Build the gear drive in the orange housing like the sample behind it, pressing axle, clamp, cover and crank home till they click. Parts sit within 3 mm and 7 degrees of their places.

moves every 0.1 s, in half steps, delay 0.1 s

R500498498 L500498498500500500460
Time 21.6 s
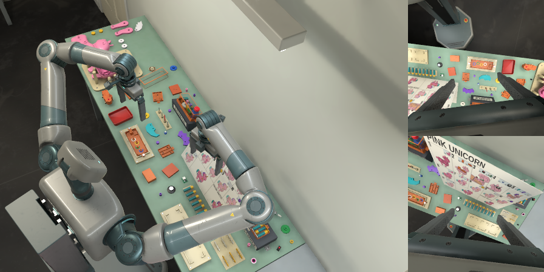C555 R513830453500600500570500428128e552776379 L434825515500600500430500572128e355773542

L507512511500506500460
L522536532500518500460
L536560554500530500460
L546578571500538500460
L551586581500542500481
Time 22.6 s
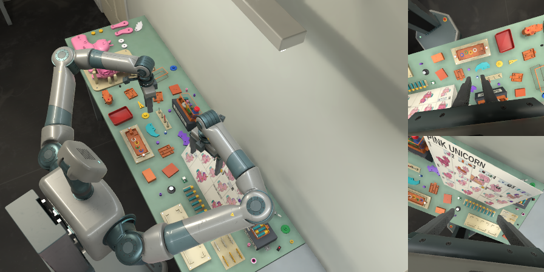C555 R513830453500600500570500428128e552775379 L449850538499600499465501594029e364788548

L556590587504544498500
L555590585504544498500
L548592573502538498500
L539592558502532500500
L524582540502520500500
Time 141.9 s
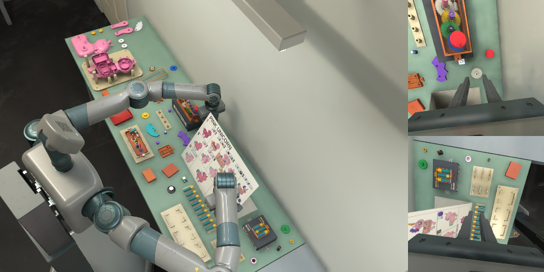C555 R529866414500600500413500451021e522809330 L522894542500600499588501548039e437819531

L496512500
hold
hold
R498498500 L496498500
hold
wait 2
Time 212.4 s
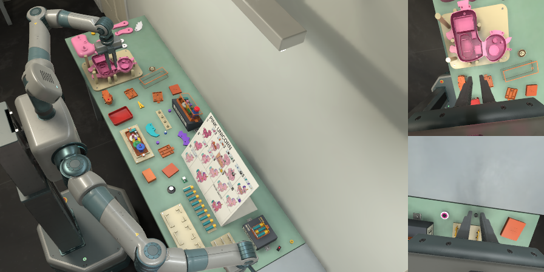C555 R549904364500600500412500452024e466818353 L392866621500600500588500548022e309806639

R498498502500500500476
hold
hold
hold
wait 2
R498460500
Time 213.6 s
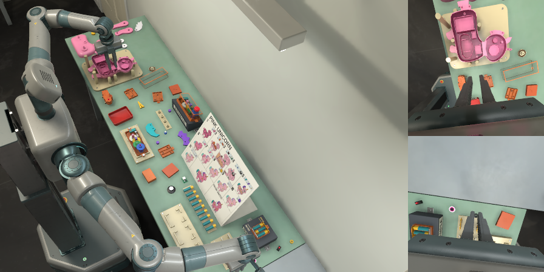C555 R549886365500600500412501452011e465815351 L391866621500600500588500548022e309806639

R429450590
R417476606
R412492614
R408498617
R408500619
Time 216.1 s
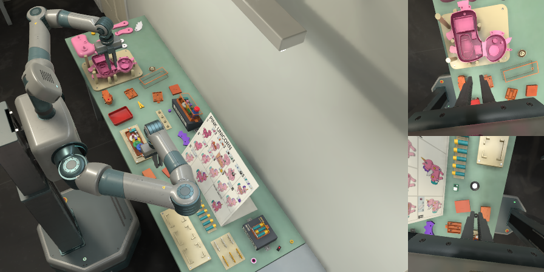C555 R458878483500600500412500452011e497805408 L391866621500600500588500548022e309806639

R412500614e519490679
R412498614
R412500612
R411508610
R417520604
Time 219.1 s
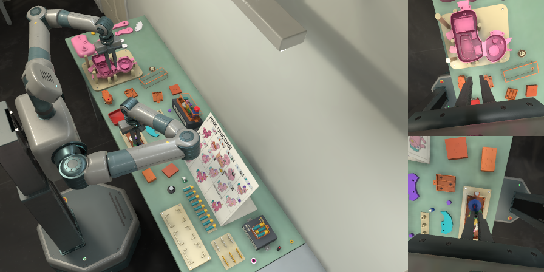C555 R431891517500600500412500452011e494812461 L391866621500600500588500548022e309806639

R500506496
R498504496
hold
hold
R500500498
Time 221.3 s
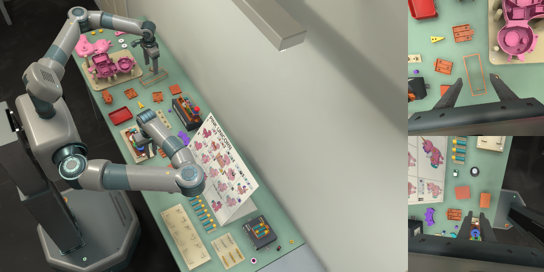C555 R456874484500600501412500452022e496803405 L442886637499600499440500580083e358807639

R586480380e442506335 L500522498
R586480382e435512348
R586482382e431516361
R586482382e426514373
R586482382
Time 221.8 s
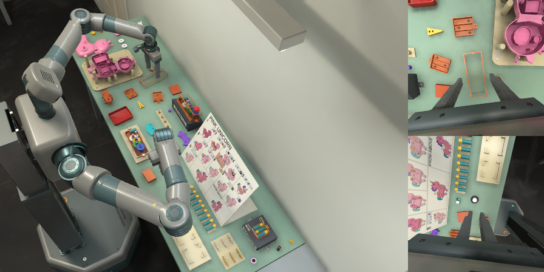C555 R475870460499600501412500452022e482805372 L442890637500600500438500579083e358807639

R586482382
R582480384 L498498500
R573484397
R557486417
R537492448
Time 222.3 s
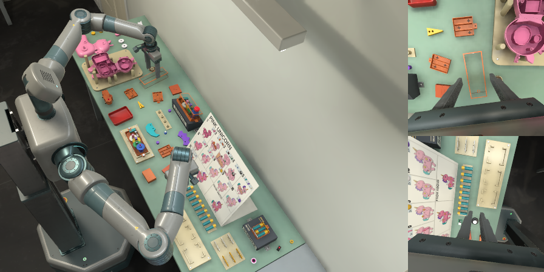C555 R492867437499600501412500452022e468808354 L442890637500600500438500579083e358808639

hold
hold
hold
hold
hold
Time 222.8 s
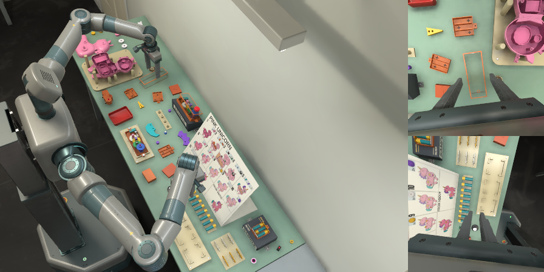C555 R496866432500600500412500452022e467809353 L442890637500600500438500579083e358808639

hold
hold
R496498502 L498496498
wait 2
R498498500
hold
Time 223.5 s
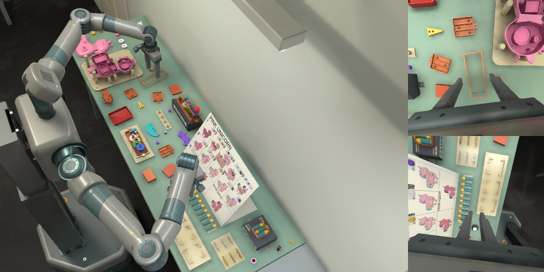C555 R496866433500600500412500452022e467809353 L442890637500600500438500579083e358807639

hold
L498502500500500500484
L498506500
L498510500
L500512498
L500512498
L498514498
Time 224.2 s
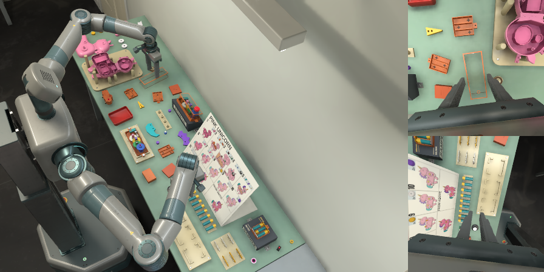C555 R496866433500600500412500452022e467809353 L442892637500600500438500579067e358808639

L498514500
L496514500
L498514500
L498514500
L498512500
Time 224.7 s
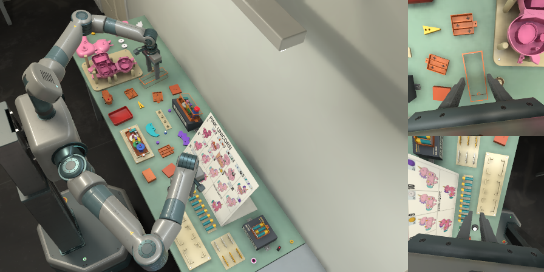C555 R496866433500600500412500452022e467809353 L442895637500600500438500579067e359810639

L498512500
L498512498
L498514498
L498514500
L498512500
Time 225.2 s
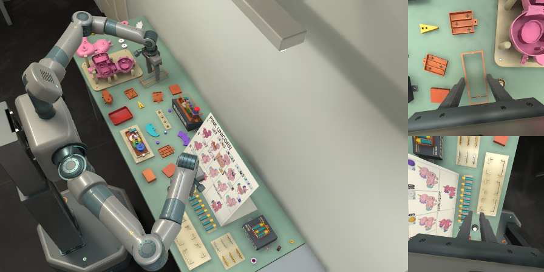C555 R496866433500600500412500452022e467809353 L443898637500600500438500579067e359812639

hold
hold
hold
L498498500500502500460
L498498500500502500460
L498498500500500500460
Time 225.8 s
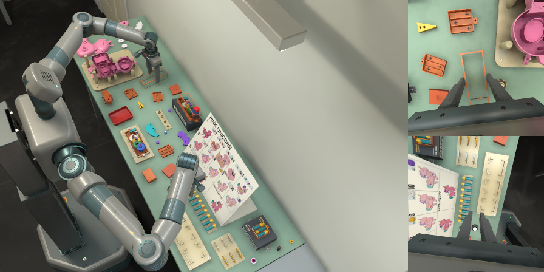C555 R496866433500600500412500452022e467809353 L443900637500600500439500579058e359812639

L498498498500500500490
L498498498500500500490
L498498498500500500490
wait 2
L498460500
L498422500e498462498
Re502498502 L500380500
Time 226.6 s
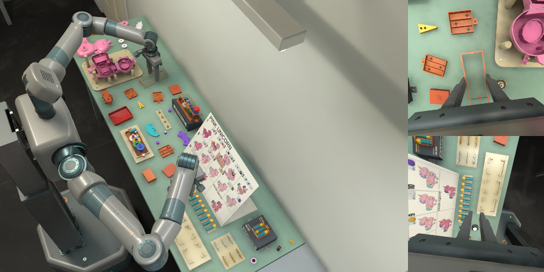C555 R496866433500600500412500452022e467809353 L443895637500600500439500579058e359810639

L497368490500504500500
L493384458500518500500
L487416421500534502500
R498498500 L484454387500550502500
L482476367500558500500
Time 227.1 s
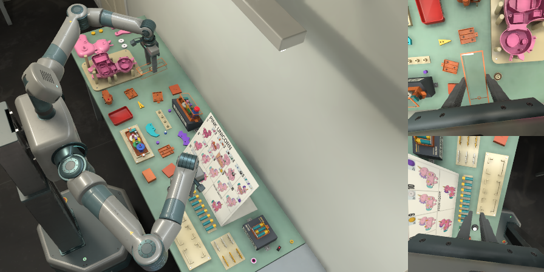C555 R496866433500600500412500452022e467809353 L441874627500600501452499588058e357800638

L480492357498562500500
L478498354498564500500
L478500354498564500500e541492488
L478500354498564500500
L478500354498564502500
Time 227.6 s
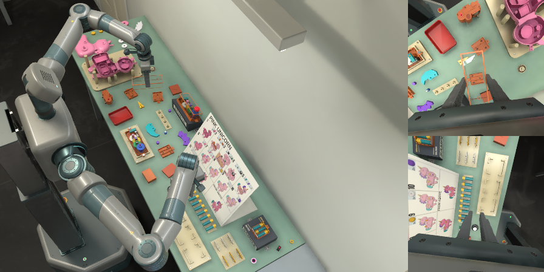C555 R496866433500600500412500452022e467808353 L438873600501600501491499600058e361799637

L480498353498564502500
L478500354498564502500
L478498354498564500500e584488463
L478500354498564500500e594486454
L478498354498564500500
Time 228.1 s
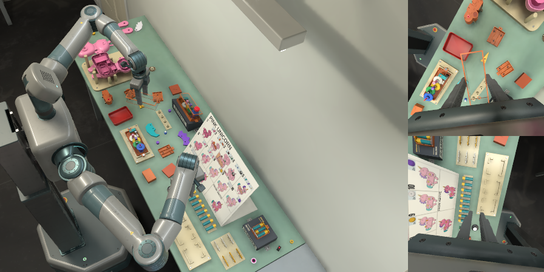C555 R496866433500600500412500452022e467808353 L434873566500600501541499591058e380796630

L478500354498564500500
L478500354498564500500
L478500355498564500500
L479502359498562500500
L481522381498554500500
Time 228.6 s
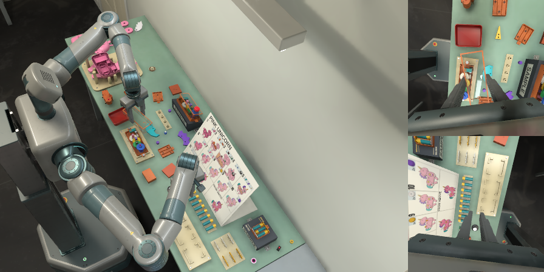C555 R496866433500600500412500452022e467808353 L431874536500600501577500563058e403794615

L484544409498540500500e575526432
L490554447498524500500
L493550477
L495532494
L496518500
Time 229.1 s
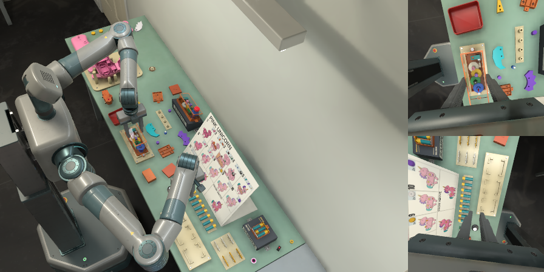C555 R496866433500600500412500452022e467808353 L429882524499600500588500548058e413798606

hold
hold
hold
hold
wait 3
L498498502
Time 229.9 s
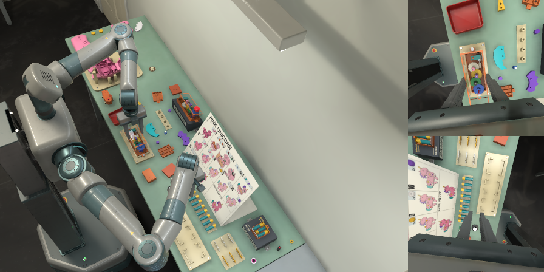C555 R496866433500600500412500452022e467808353 L429884524500600500588500548058e413800606

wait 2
L496500500
L496504500
L496508500
L496512500
L498512500
L498514500
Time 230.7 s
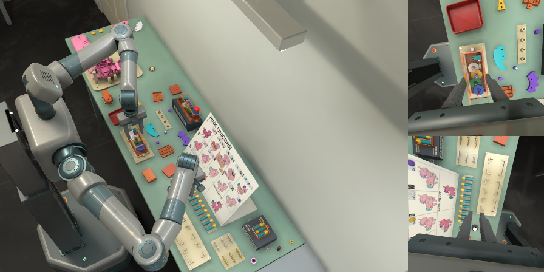C555 R496866433500600500412500452022e467808353 L429885524500600500588500548058e413802606

L498514500
L496514502
L496512502
L496512502
L498512500
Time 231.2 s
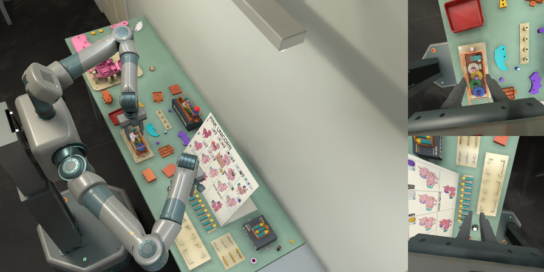C555 R496866433500600500412500452022e467808353 L429888524500600500588500548058e414804606

L498514500
L498514500
L498514500
L498514500
L498512500
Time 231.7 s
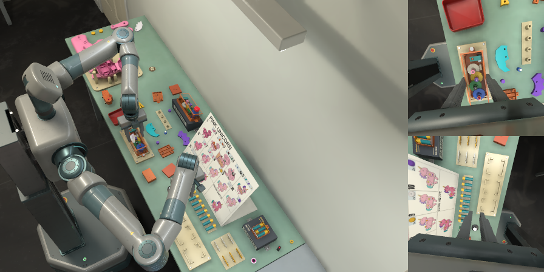C555 R496866433500600500412500452022e467808353 L429892524500600500588500548058e414807606

hold
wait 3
L496504502
L496510502
L496514502
L496520502
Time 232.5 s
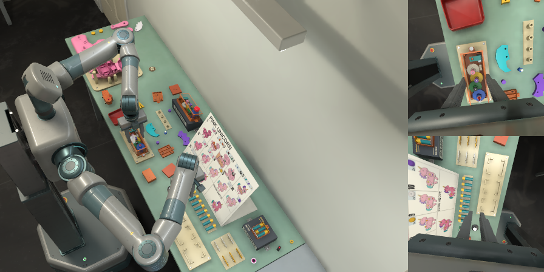C555 R496866432500600500412500452022e467808353 L429893524500600500588500548058e414808606

L496524502
L496528502
L496528502500500500500
L496526502
L496514502
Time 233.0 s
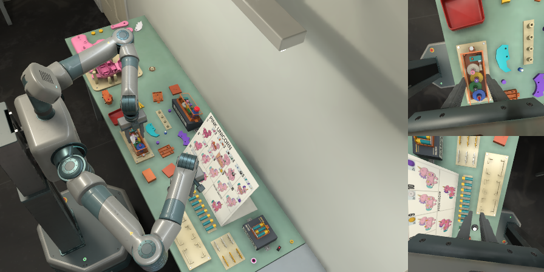C555 R496866432500600500412500452022e467808353 L429893524500600500588500548058e414808606

L496502502
L496500502
hold
hold
hold
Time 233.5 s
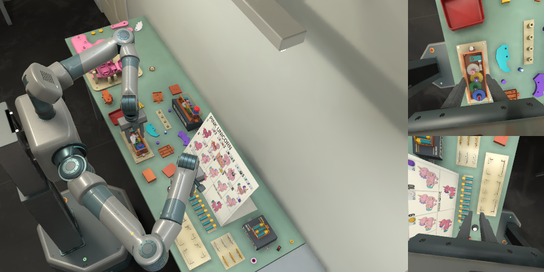C555 R496866433500600500412500452022e467808353 L429893524500600500588500548058e414808606

hold
R517502470500494500507 L496500502500500500510
R537506438500488500500 L496496502
R558512403500482500500 L498480500
R568514386500478498500 L498460500
R573514379500476498500 L495432507
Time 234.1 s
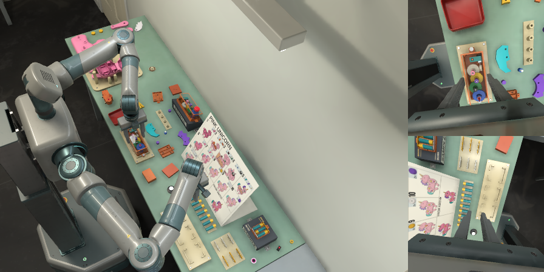C555 R501867425499600500415500447029e463810349 L429892524500600500588500548068e414807606

R573514379500474498500 L490416521
R573514379498474498500 L476424557
R575514377498476498500 L464444592e410458576
R575514379498476498500 L453464620
R575512379498476498500 L448474630
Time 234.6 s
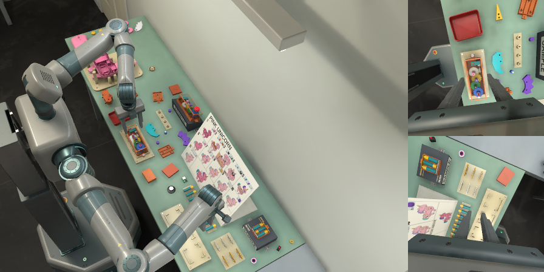C555 R517871400499600501426500433029e455812343 L426879531500600500588500548068e406797613

R575512377498474498500 L446480633
R575514377498474498500 L446482633
R577514377498476498500 L446482633
R576514381498476496500 L446482635
R565512396498480496500e531492523 L446482635e336508550
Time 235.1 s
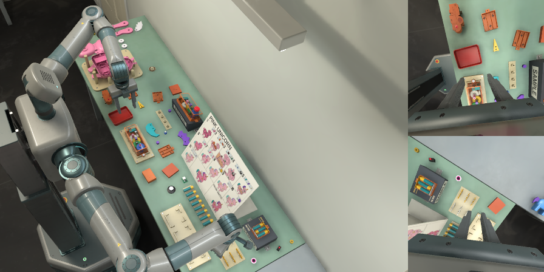C555 R535874372499600501440500420029e456813344 L415874561500600499588500548068e367798635

R551510416498482498500 L446482635
R533502448 L446482635
R515500474 L446482633
L446482635
L446482635
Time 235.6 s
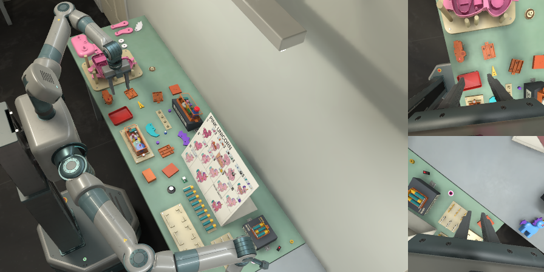C555 R544876358499600500448500414029e460812347 L404870589500600499588500548068e333802641

R500496502500500498500 L448482634
L448482630
L454484616
R498498500 L464488592
L476492559
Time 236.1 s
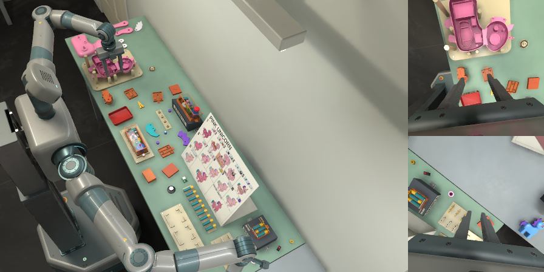C555 R544876358500600500448500414029e460812347 L393867615500600499588500548068e310807639

hold
hold
L498498502
hold
hold
B501496504
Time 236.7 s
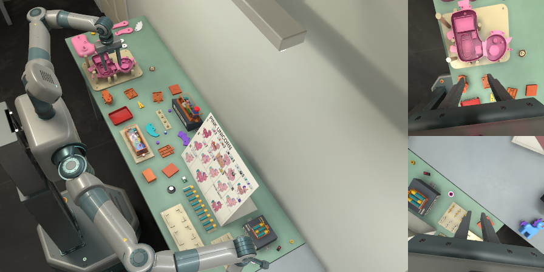C555 R544876358500600500448500414029e460812347 L391866621500600500588500548068e308807639

B505485517
B510470535
B515457549
B517449557
B518448558
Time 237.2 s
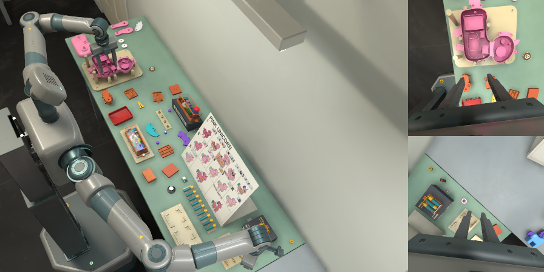C555 R566876371500600500458500409029e489812351 L385866616500600500582500558068e300807621

B516453554
B513464542
L492502505 B507480525
hold
hold
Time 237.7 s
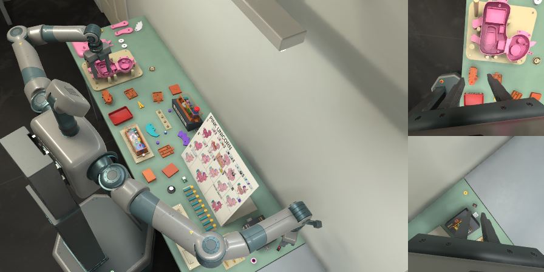C555 R596877391499600500472500404029e516812359 L380866606500600500572500569068e294807602

hold
hold
hold
hold
hold
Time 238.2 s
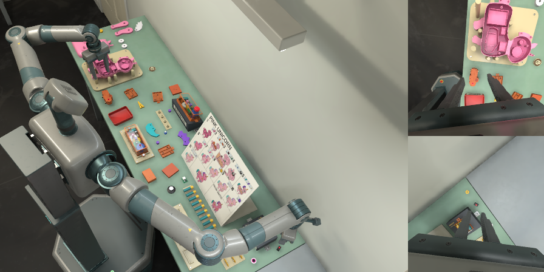C555 R595876392500600500472500404029e516812359 L379866607500600500572500569068e295807603

hold
hold
hold
hold
R528502513500500496500
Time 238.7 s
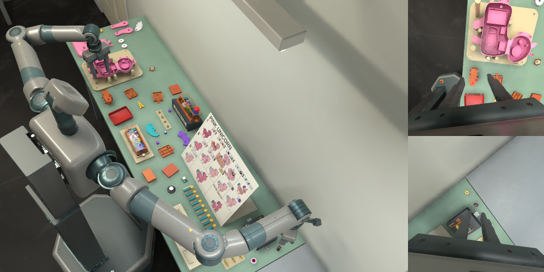C555 R594876392500600500472500404029e516812359 L379866607500600500572500569068e295807602

R555508528497500492500
R581522542497500490500
R587540545495500490500
R566570533497500492500
R538592518
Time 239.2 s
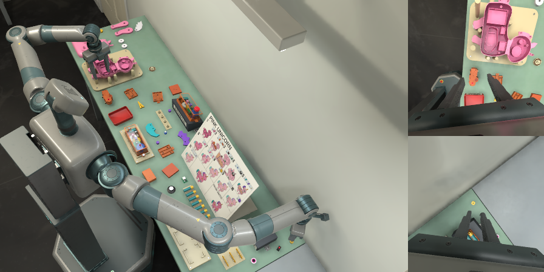C555 R607881398504600499472500404029e523812370 L379866607500600500572500569068e295807602

R513594505
R502578498500500496500
R498548500
R498524500
hold
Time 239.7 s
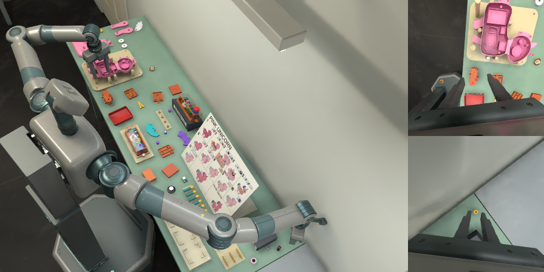C555 R611897400506600498472500404029e526818376 L379866607500600500572500569068e294807602

hold
hold
R498500500500486504500
R500506500501472508500
R502512500501460510500
R502516498501460510500
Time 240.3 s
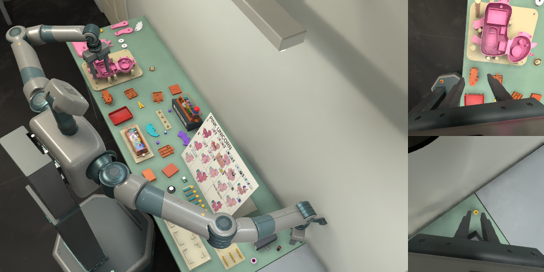C555 R611898400504600499481500402029e527819379 L379866607500600500572500569068e294807602

R500526498501470508500
R498532498
R498526498500492502500
R498514498
hold
